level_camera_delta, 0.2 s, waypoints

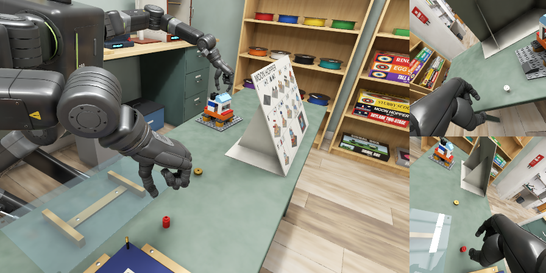R -51 314 353, 0 100 1, 86 -1 51, 17, tips 15 24 124, 15 69 125, 7 43 74, -9 40 66, -21 39 60. L 118 352 1126, 0 100 0, -97 0 24, 17, tips 15 -25 124, 15 -69 125, 6 -44 74, -10 -40 66, -21 -39 60. Base. Camera 1173, 4 49 87, 100 -8 0

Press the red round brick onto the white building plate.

R500533499500500500499t500500500i500500500m500500500r500500500l500500500 L500500500500500500501t500500500i500500500m500500500r500500500l500500499 B500500500
